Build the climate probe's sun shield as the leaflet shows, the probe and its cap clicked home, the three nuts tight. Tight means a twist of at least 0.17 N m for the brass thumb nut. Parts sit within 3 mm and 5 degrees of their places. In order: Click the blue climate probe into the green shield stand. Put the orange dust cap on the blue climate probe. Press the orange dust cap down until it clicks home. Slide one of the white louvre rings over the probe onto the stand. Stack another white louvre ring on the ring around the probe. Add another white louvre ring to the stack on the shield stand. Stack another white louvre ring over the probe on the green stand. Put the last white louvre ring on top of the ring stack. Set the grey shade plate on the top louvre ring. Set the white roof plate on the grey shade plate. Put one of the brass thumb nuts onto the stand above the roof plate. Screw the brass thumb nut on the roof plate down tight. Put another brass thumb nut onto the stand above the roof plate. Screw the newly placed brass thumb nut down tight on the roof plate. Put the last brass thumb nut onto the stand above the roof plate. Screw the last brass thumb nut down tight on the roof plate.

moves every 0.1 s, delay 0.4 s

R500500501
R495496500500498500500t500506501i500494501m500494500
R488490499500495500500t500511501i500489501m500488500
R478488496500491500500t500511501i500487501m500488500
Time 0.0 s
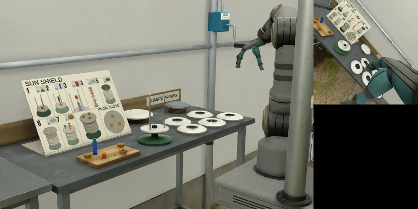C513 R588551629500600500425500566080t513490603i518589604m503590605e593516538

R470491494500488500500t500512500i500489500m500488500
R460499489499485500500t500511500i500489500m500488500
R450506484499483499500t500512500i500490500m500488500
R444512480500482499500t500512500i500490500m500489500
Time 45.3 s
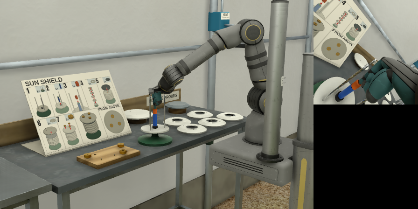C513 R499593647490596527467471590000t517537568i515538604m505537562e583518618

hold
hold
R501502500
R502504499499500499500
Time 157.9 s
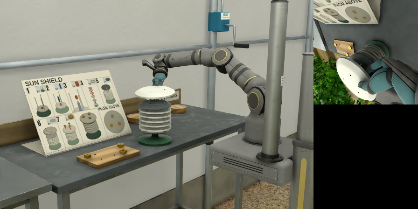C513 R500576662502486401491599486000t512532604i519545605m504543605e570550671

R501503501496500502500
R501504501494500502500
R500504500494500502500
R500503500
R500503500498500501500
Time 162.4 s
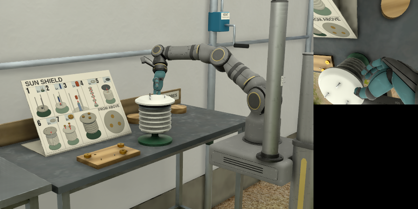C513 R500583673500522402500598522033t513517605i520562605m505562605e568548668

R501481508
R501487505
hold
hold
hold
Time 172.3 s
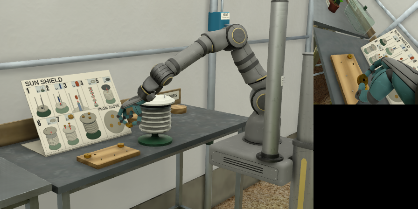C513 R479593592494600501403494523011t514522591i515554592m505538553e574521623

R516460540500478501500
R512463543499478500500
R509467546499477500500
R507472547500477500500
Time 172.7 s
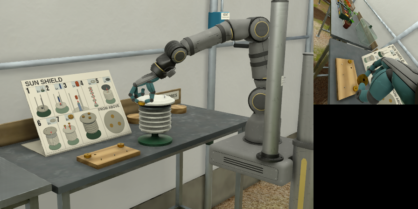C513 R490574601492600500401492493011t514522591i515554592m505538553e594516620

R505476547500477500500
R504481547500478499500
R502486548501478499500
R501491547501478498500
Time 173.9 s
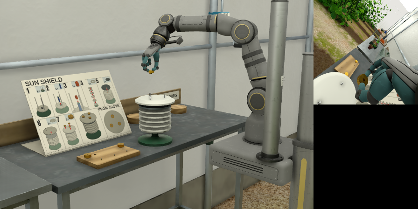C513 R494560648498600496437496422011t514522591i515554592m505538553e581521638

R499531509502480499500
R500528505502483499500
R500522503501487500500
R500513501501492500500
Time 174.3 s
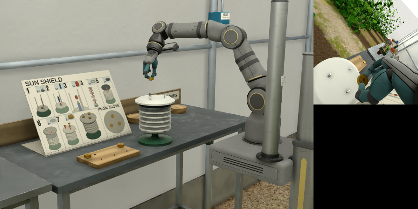C513 R493569654499600498455498411011t514522591i515554592m505538553e573527646

R500506501
hold
hold
R501499500
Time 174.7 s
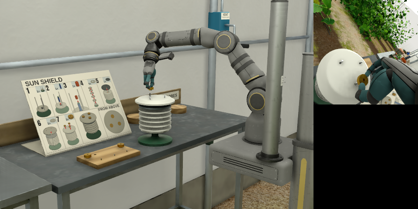C513 R493578655500600500472500404011t514522591i515554592m505538553e568531649

hold
hold
R500500500
R499500500499499500500
R498501499
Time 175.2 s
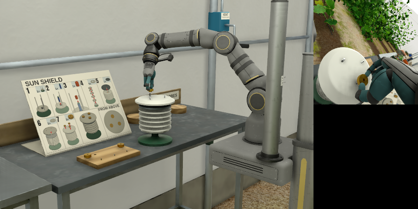C513 R493579655500600500473500404011t514522591i515554592m505538553e568531649

R498502499
R500503500
R501504501
R501504501
R500505501
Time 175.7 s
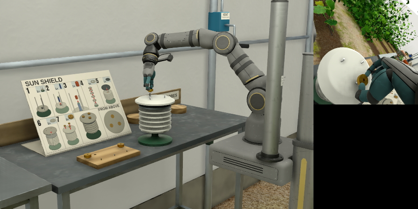C513 R492579655500600499474499404011t514522591i515554592m505538553e567532649

R500499501
hold
hold
hold
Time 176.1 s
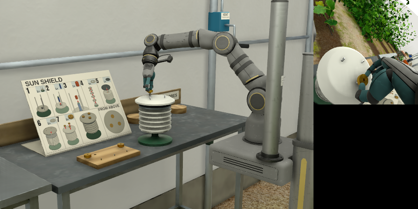C513 R492580655500600499474499404011t514523590i515555592m505538553e567532649

hold
hold
R501498500
R501496500
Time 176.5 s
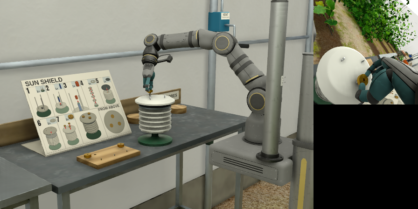C513 R492580655500600499474499404011t514522591i515554592m505538553e567532649

Rt502507496
R500497501
hold
hold
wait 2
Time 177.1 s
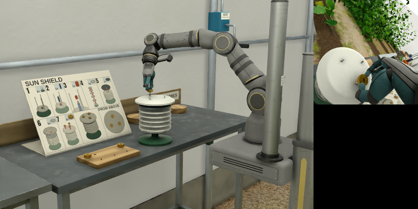C513 R492579655500600499474499404011t515523591i515555592m505538553e567532649

R501500502
R501501503501500500500
R501502503
R501503502
R501504501
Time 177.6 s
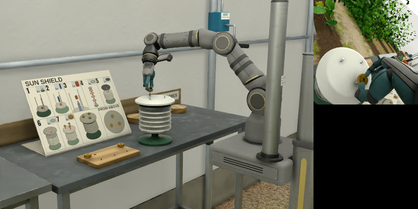C513 R492579655500600499474499404011t516523591i515555592m505538553e567532649

R501504501
R501504501
R500504501
R500504501
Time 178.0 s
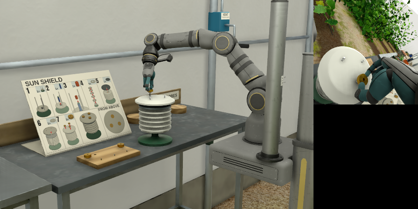C513 R492580656500600500474500404011t516523591i515555592m505538553e567532649

R500505501t500506497
R501505501
R501504501
R500499501
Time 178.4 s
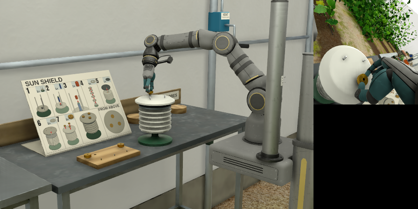C513 R492582656500600500474500404011t516523590i515555592m505538553e567532649

R500499501
hold
hold
hold
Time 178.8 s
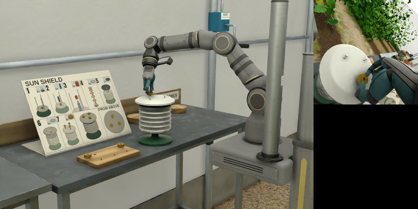C513 R493582655500600500473500404010t516523590i514555592m505538553e567532649

hold
hold
R501500501
hold
R501501501t499505498i501491496
hold
R501502501
hold
R500500501
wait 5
R500500502500523500500
R501500502500547500500
R502500502500564501500
R502500502500567501500
R502500503500567501500
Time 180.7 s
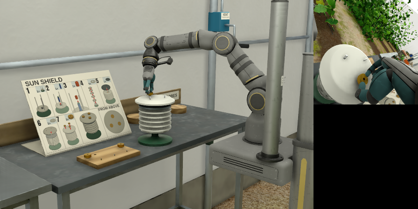C513 R492582655500600500473500404010t515523590i514555592m505538553e569531649

R502500502500566500500
R502500502500560500500
R501500502500553501500
R501500501499548501500
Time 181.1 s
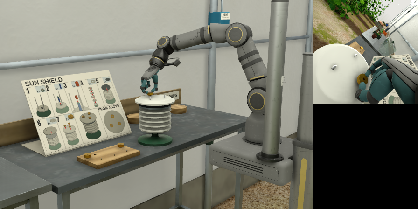C513 R493582656500600501414501449010t515523590i514555592m505538553e584519635

R501500501499547501500
R500500501499548501500
R500500501500551501500
R500500501501557500500
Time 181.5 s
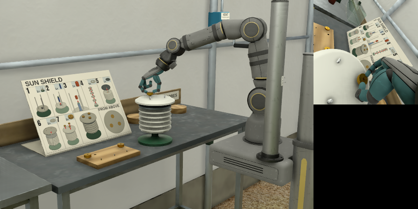C513 R494582656501600501402501520010t515523590i514555592m505538553e591516627

R500500501501563500500
R500500501501567500500
R500501501500568501500t500503499i501496498
R500501501500568500500t501501500i500500499
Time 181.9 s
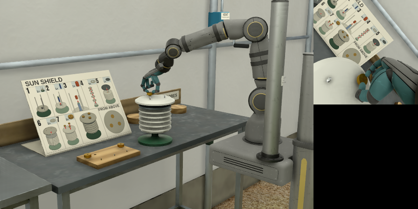C513 R494582656500600499439501579011t515523590i514555592m505538553e588517626

R500501501500546500500t501499499i500502500
R500502502500502499500
R500502503500461499500t501497500i499503501
R502501503500440499500t501497500i499503500
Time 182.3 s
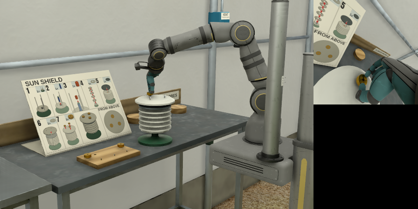C513 R494582655499600500518500598011t513522591i515554592m505538553e570523627

R502501503500434499500t499494501i499506500m500499503
R501500502499433499500t499495500m500499506
R500500501499436499500m500499506
R499499501500442500500t500501500m500500505
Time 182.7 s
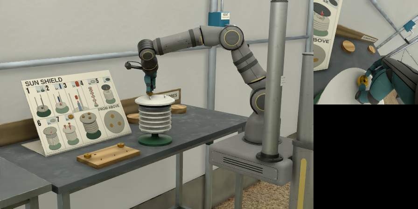C513 R494582656499600501505500600014t514520590i514556592m505538553e575521627

R499499502500448501500m500500504
R499499503500452501500
R499499503500453500500
R498499502500452500500
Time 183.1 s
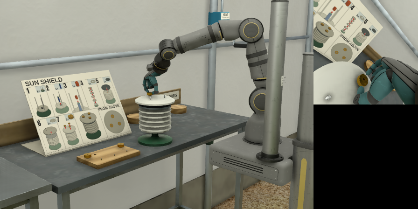C513 R494583656501600500431501572022t513515590i514562592m505536559e589516626

R498499501500447500500
R498499500499440501500t500501500i500498500
R498499499499435501500t501505500i501494500
R498500499499433501500
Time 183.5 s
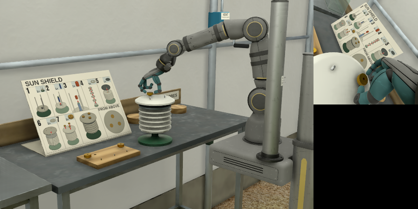C513 R494583656501600501402501519020t514517591i514562592m505537562e590516628

R499500499499433500500i501494500
R500500499500436500500t500502500i501494500
R501500501500471500500t500502500i500496500
R501500501500516500500t500502500i500500499
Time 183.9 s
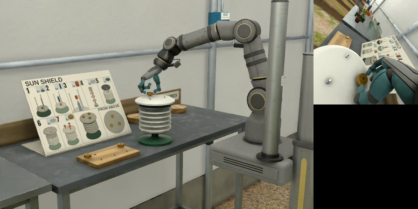C513 R493582656500600501421500439014t514520591i514557592m505537562e580521640

R503500502500552500500t500503500
R504500502500565500500t500501499i501496498
R503500502500568500500t501502498i501493498m500500498
R503500502500568500500m500500497
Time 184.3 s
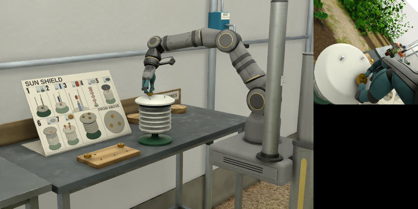C513 R492582656500600500453500411010t514522591i514555592m505537562e572528647

R503500502500563501500t502503499
R503500501500556501500m500500497
R502500500500551501500t501504498i501494498
R502500499500549501500
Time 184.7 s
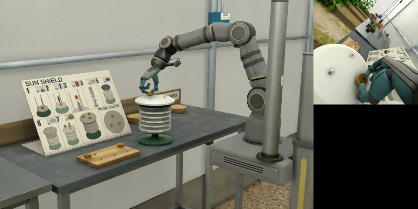C513 R493582656501600501407501463010t513523590i515554592m505537561e585518633

R501500499500548501500t500506497i501492497m500500497
R501500499500550501500
R500500499501556501500
R500500499501563501500t501506497m500500498
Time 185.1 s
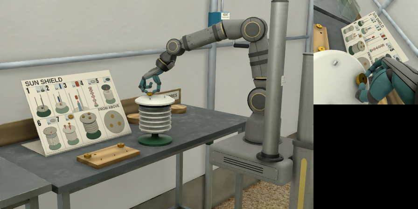C513 R494583657502600500408502538010t514523591i515554592m505537558e591516626

R499500500502566502500
R499500500501567502500t501504498i501495498
R499500500501567501500t501501499i500499499m500500501
R499500500501554500500t501500500i500501500
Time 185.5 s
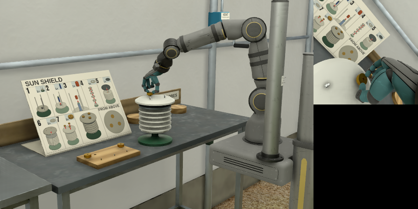C513 R494583656502600499443502582010t513523591i515554592m505537555e585518626

R499501502501512500500t501498500i500502500
R499501503500469501500t501497500i500503500
R500500504500442501500t501497500i500503500
R501499503500435500500t500494500i499506500m500500502
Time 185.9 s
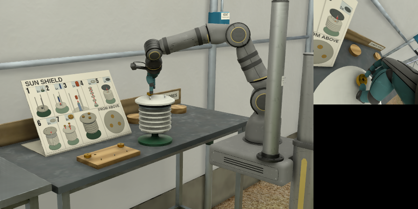C513 R494582655500600500530500596010t512522591i515554592m505537555e567525628

R500499502500434500500t500495500m500500505
R500499501500435501500t500496499m500500505
R500499501500441501500t501501500m500500505
R500499502500447501500
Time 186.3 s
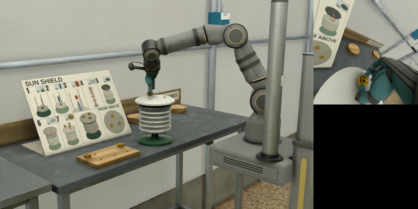C513 R494583656501600500478500598017t513518591i514559592m505537555e579519627

R499499503500452501500
R499499503500453501500
R499499502500453501500
R498499501500448501500
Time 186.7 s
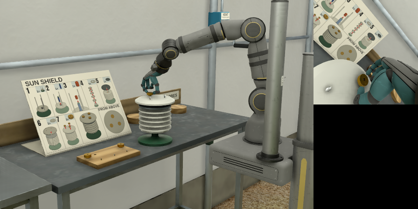C513 R494583656501600500417501555020t514516591i514562592m505536561e590516626

R497499500499441501500t500501500i500499500
R497499499499436500500t501505500i501494500
R498499499499433500500
R499500499500433500500i501494500
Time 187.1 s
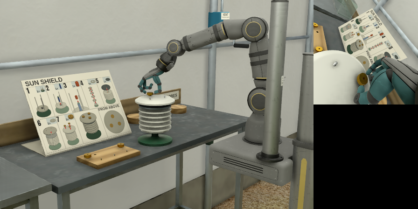C513 R494583656501600500400501507020t514517591i514562592m505537562e589517629

R500500499500433501500t500502500i501494500
R501501500500463500500t500502500i501494500
R502501501499508500500t500502499i500500499
R503500502500546500500t499500499i500497498
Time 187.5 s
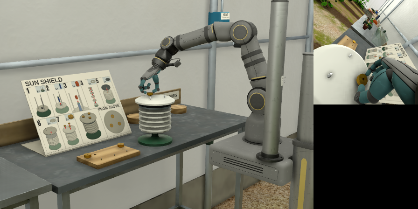C513 R492582656500600500433501426012t515521591i515556592m505537562e577524643

R503500503500563500500t500502498i501494497m500500498
R503500503500568500500m500500497
R503500503500568500500i501496499
R503500502500564500500t501502499i501495498m500500497
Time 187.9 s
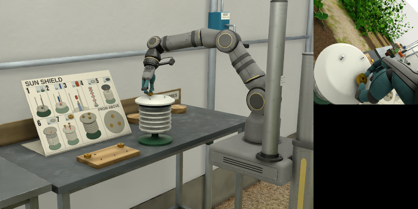C513 R492582656500600500449500414011t514522591i515555592m505537562e575525645

R503501501500557500500t501503499
R502501500500552501500i501494498m500500497
R502501500500549501500
R501501500500548501500t501504498i501493497m500500497
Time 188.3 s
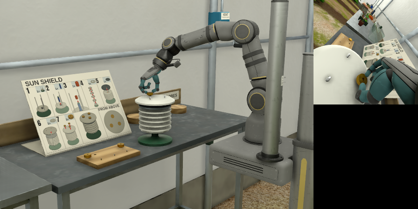C513 R493582656501600500401501488010t514522590i515554592m505537559e587517631

R501501499501549501500
R500501500501555501500
R500500500501561501500m500501498
R500500500501566501500
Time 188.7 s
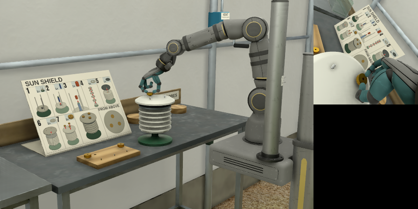C513 R494582656501600499409501542010t514523590i515554592m505537556e591516626

R499500500501567501500t501503498i500495498
R499501500501568501500t500501499i500498499m500499501
R499501500501564501500t501500500i500501500
R499501501502544500500t501499499i501502500
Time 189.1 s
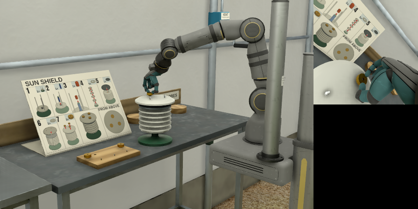C513 R495582656501600499467501594011t514522591i515554591m505537553e582518626

R499501502501522500500t501498499i500503500
Rt501497500i500503500
Rt501494501i499506500m500500502
Rm500500505
